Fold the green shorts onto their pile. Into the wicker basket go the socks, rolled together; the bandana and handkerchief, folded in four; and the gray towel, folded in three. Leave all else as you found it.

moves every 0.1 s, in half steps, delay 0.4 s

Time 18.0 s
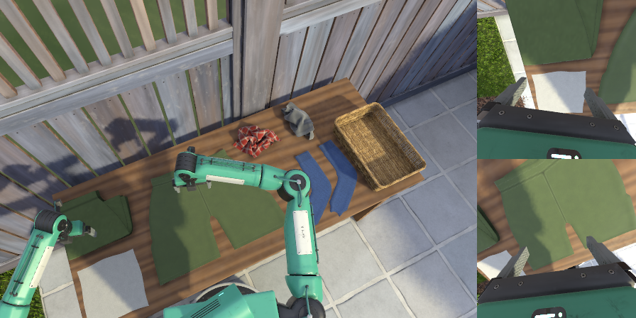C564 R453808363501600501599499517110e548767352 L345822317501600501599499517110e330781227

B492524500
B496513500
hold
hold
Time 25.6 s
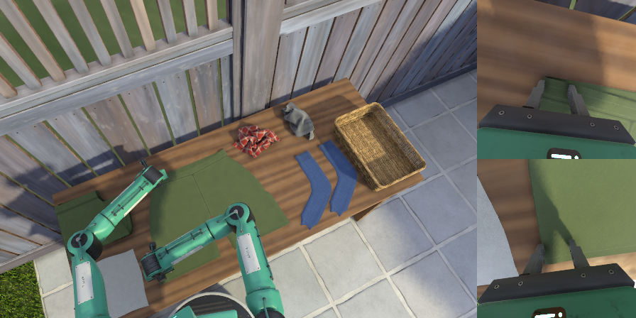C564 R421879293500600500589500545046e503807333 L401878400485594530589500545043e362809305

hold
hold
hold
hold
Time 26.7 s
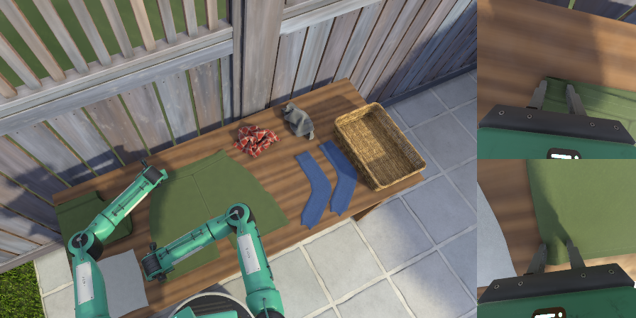C564 R421880294500600500589499545031e504807333 L402878401485594531589499545031e363810305

R509504501 L506504502
R509504501500500500494 L506504502502500501493
R509504501 L508506503
R511504502500500500495 L506506502500500500500
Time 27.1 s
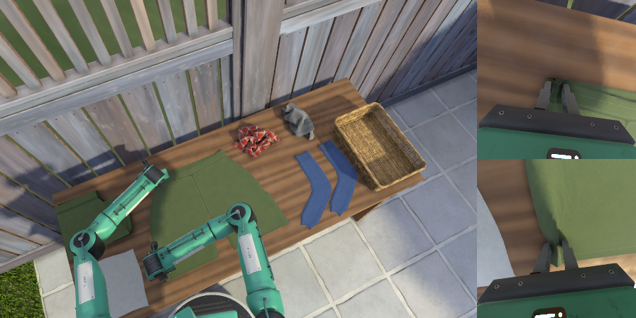C564 R423880294500600501589499545015e505807334 L403878401485594530589500545015e365809306

R511504502498500499495 L508504503
R509504501 L506504502
L504506500
R506504499500500500500
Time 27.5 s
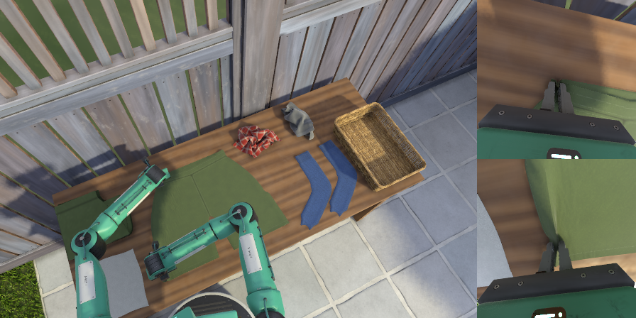C564 R424880295500600501589499545005e507807334 L404878402485594531589500545008e366810306

hold
hold
hold
R506498499 L503502499
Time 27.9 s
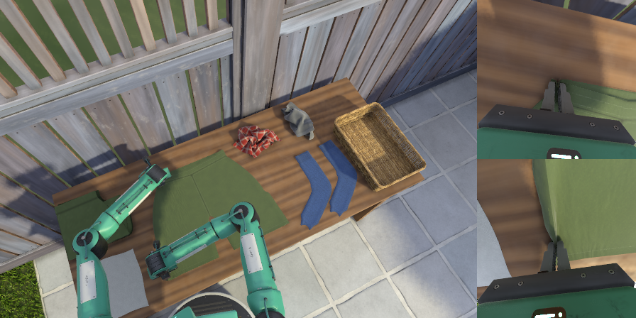C564 R425880295500600501589500545005e507807334 L405878402485594530589500545007e367810307

R509490501 L503498499
R516478505 L506492499502500501500
R520466506 L506486499503500502495
R522458507 L506480499503500502500
R522456510 L504476500503500502500
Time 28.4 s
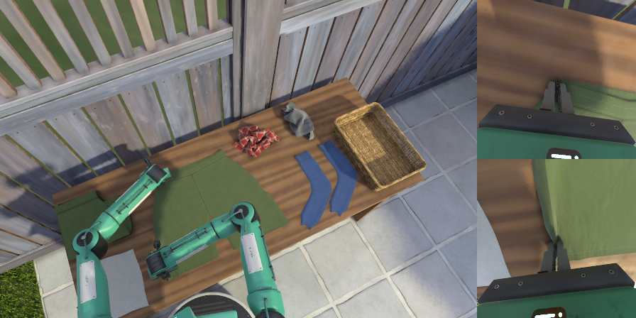C564 R425879295500600501589500545005e508806334 L405878403485594530589500545007e367809307

R523456508498502499500 L504476500503500502500
R525456509 L504480500503500502500
R527458510499500502500 L504484500
R529462514 L506484499501500503500
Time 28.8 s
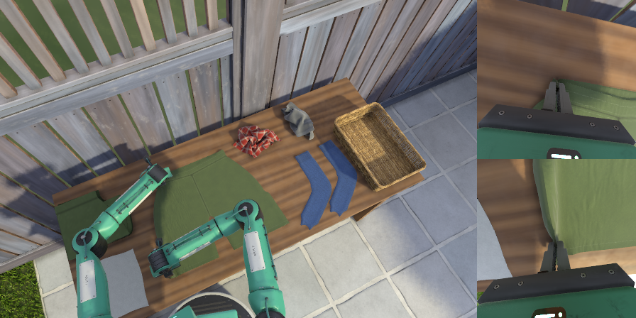C564 R429872297500600500589500545005e513802336 L406875403484593532589500545004e366808307

R531464515498500503500 L507486500501500503500
R532464513e546478506 L506488502501500506500
R532464513499500502500e544476505 L504488500
R530464512499500502500e541476503 L504486500502500504500
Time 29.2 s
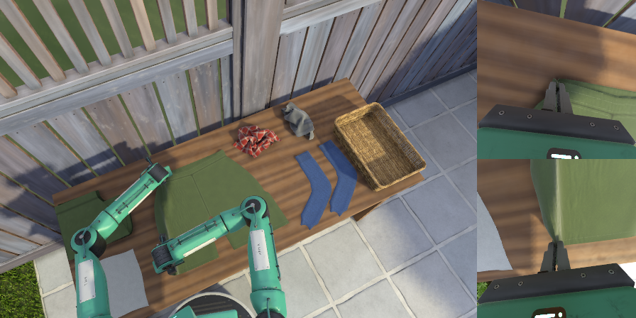C564 R434863300499600500589501545005e520797338 L406872403482593533589501545004e366807307

R530464512498500503500e545480500 L504486500501500503500
R530464512 L506486499500500504500
R532464513499500502500 L506488499501500506500
R530464512499500502500 L504488500
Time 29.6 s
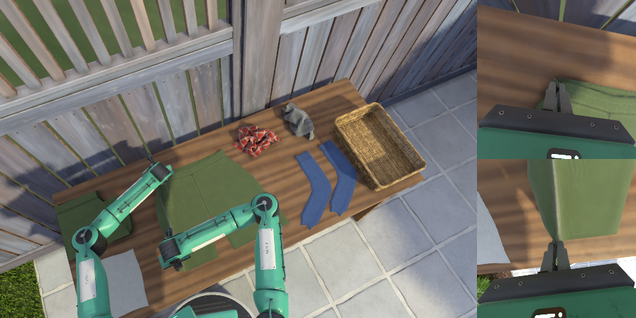C564 R441856303498600498589503545005e529792339 L408869404480592534589503545004e367805308

R529464514498500503500 L504488500501502503500
R530464512 L504486500500500504500
R530466512501500503500 L504488500501500506500
R526468512501500503500 L503488499
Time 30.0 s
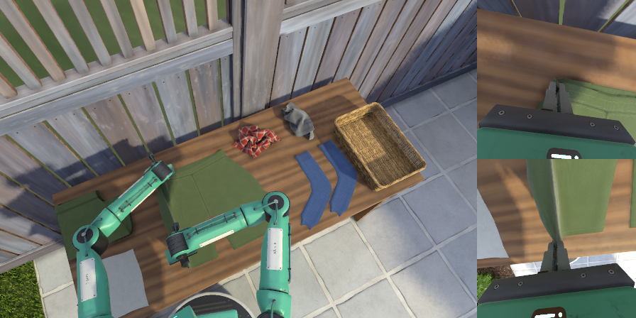C564 R446849306496600497589505544005e536789339 L408867404477591534589505545004e368804309

R519476507 L501490498501500503500
R512484503499500502500 L500492500
R506492502
L501498498
